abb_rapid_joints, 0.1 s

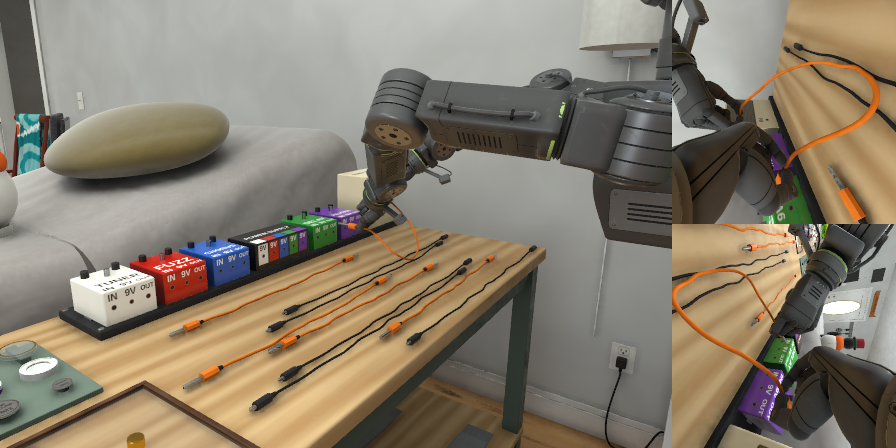R joints 107 36 -128 87 91 -13 -35, 665 -138 878, 62 -14 -77, 20 98 -1, 0, tips 15 30 91, 16 45 92, 6 38 55, -8 35 49, -18 35 44. L joints 100 14 -127 82 43 -18 22, 647 -17 828, 63 12 -77, -19 98 0, 0, tips 15 -30 90, 16 -45 92, 5 -37 55, -8 -35 49, -18 -34 44. Torso joints 621. Base. Camera -12 930 1135, 59 -77 -25, -79 -61 -1
T_ROB_R: MoveAbsJ [107.4,35.6,-127.9,86.7,90.7,-13.0,-35.3], vmax, fine, tool0;
T_ROB_R: g_MoveTo 0.0;
T_ROB_R: Set_thumb [14.7,30.0,90.7];
T_ROB_R: Set_index [15.9,44.9,92.2];
T_ROB_R: Set_middle [5.6,37.5,54.7];
T_ROB_R: Set_ring [-8.1,35.3,48.7];
T_ROB_R: Set_little [-17.9,34.6,44.3];
T_ROB_L: MoveAbsJ [100.4,14.2,-126.6,81.9,42.6,-18.3,21.7], vmax, fine, tool0;
T_ROB_L: g_MoveTo 0.0;
T_ROB_L: Set_thumb [14.7,-30.5,90.5];
T_ROB_L: Set_index [16.2,-45.0,91.9];
T_ROB_L: Set_middle [5.5,-37.4,54.5];
T_ROB_L: Set_ring [-8.0,-35.5,48.5];
T_ROB_L: Set_little [-18.2,-34.5,43.7];
Set_torso [620.9];
Set_base [0.0,0.0,0.0];

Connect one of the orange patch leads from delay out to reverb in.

T_ROB_R: MoveAbsJ [94.0,39.4,-109.0,79.5,114.2,-23.4,-76.5], vmax, fine, tool0;
T_ROB_R: Set_thumb [15.5,35.1,88.4];
T_ROB_R: Set_index [16.6,40.4,89.9];
T_ROB_R: Set_middle [5.6,37.6,54.6];
T_ROB_R: Set_ring [-8.1,35.3,49.0];
T_ROB_R: Set_little [-17.7,34.7,44.3];
T_ROB_L: MoveAbsJ [101.8,10.0,-134.8,75.7,47.2,-3.8,17.4], vmax, fine, tool0;
T_ROB_L: Set_thumb [15.4,-35.2,88.5];
T_ROB_L: Set_index [16.2,-41.0,89.9];
T_ROB_L: Set_middle [5.4,-37.4,54.4];
T_ROB_L: Set_ring [-8.1,-35.6,48.5];
T_ROB_L: Set_little [-17.6,-34.8,44.4];
Set_base [0.0,0.1,0.0];
